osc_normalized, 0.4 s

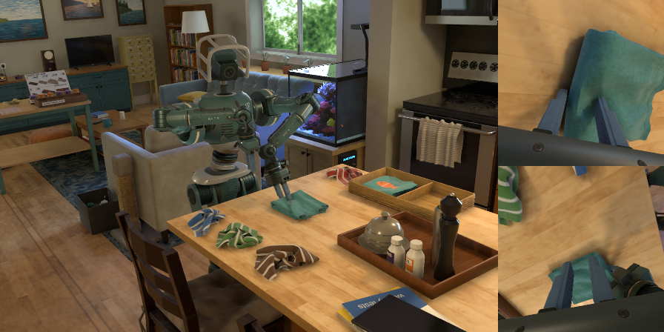R 474 -181 205, 3 10 -99, -97 24 -1, 22. L 466 -12 23, 40 11 -91, 92 3 40, 37. Base. Camera 1938 -1211 843, -77 54 -33, 58 81 -5

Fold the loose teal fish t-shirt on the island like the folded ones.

[0.000, 0.000, 0.000, 0.000, 0.000, 0.000, 0.61, -0.010, -0.005, -0.015, 0.009, 0.028, 0.005, 0.46, 0.000, 0.000, 0.000]
